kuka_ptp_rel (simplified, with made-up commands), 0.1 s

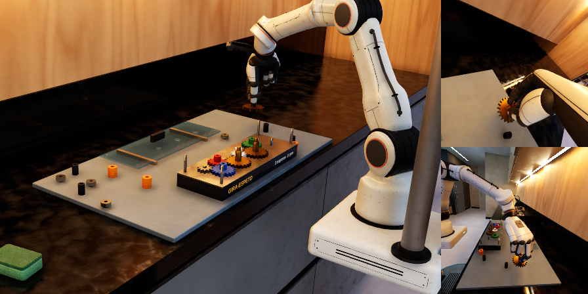R joints 26 26 86 -44 46 42, 676 -365 116, 1 -1 -100, 51 -86 1, 6, tips 21 53 176, 34 79 177, 8 83 179, -14 61 80, -31 60 72. Torso joints 526. Base. Camera -362 1471 736, 50 -79 -36, -83 -55 5

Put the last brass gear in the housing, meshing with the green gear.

PTP_REL {A1 -0.97, A2 -4.17, A3 4.45, A4 -0.56, A5 0.08, A6 1.03}
GRIP(0.0)
